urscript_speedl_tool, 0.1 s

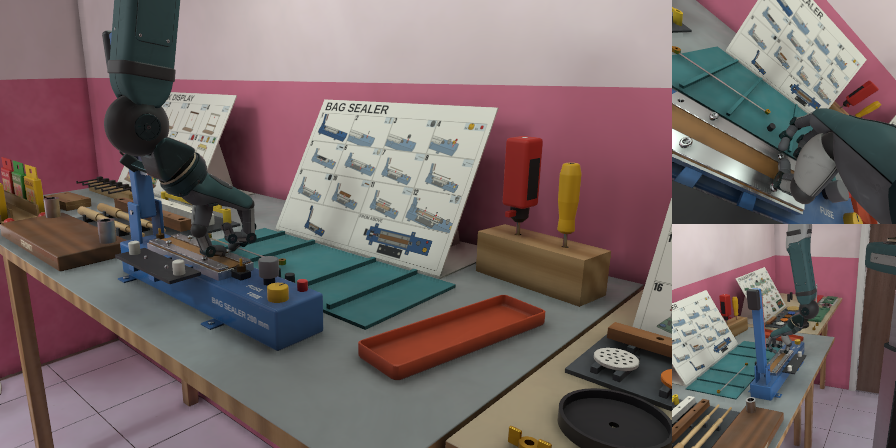R -161 270 816, 0 100 6, 82 -4 57, 2, tips 12 34 106, 24 58 108, 6 44 70. Base. Camera 1138, 0 26 96, 100 1 0

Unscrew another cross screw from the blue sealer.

speedl(in_tool([0.000, 0.000, 0.000, 0.00, 0.00, 0.00]), a=5)
rq_move(250)
set_thumb([0.006, 0.016, -0.004])
set_index([0.003, -0.018, -0.004])
set_middle([0.000, 0.000, 0.000])
set_base([0.000, 0.000, 0.00])
